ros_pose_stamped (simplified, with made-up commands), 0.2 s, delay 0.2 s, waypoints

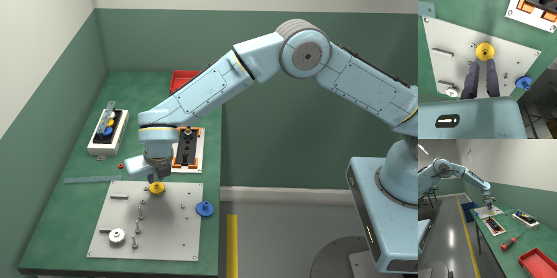R 708 45 62, 11 -22 -97, -89 -46 0, 15. Base. Camera 555 698 741, 3 -76 -65, -100 -4 0
pose: {position: {x: 0.7081, y: 0.0448, z: 0.0616}, orientation: {x: 0.849, y: -0.514, z: 0.106, w: 0.063}}
gripper: {position: 0.0151}
base: {forward: 0.0000, left: 0.0000, turn_left: 0.000}

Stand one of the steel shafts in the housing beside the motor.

pose: {position: {x: 0.7308, y: 0.1213, z: 0.0693}, orientation: {x: 0.916, y: -0.400, z: 0.016, w: 0.001}}
base: {forward: 0.0004, left: 0.0000, turn_left: 0.000}
